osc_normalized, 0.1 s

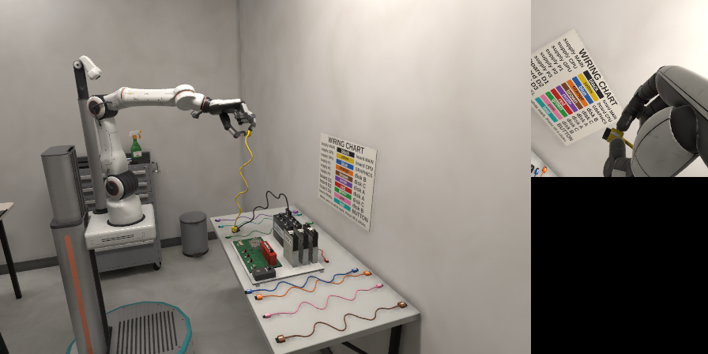R 596 -284 589, 48 -40 -78, 87 15 46, 4, tips 24 49 155, 25 84 157, 9 64 88, -14 61 79, -31 59 72. Base. Camera 194 -1592 814, 33 90 -29, 94 -34 -1

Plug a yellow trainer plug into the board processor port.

[0.000, 0.000, 0.000, 0.000, 0.000, 0.000, 1.00, 0.000, 0.000, 0.000, 0.000, 0.000, 0.000, 0.000, 0.000, 0.000, 0.000, 0.000, 0.000, 0.000, 0.000, 0.000, -0.002, 0.005, 0.000]
